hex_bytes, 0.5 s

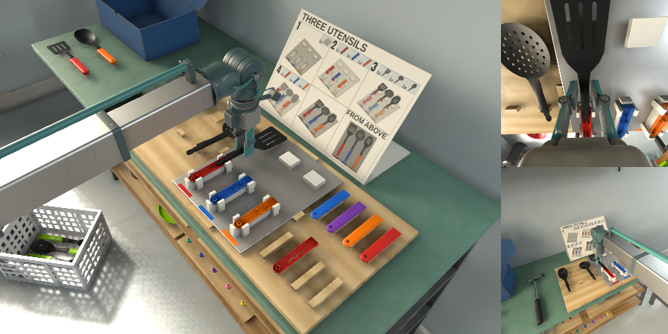R -15 714 778, 0 100 0, 63 0 -77, 23. Base. Camera 776, 0 71 70, 100 0 0

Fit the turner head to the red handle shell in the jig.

8008008148008017E3A24800800800
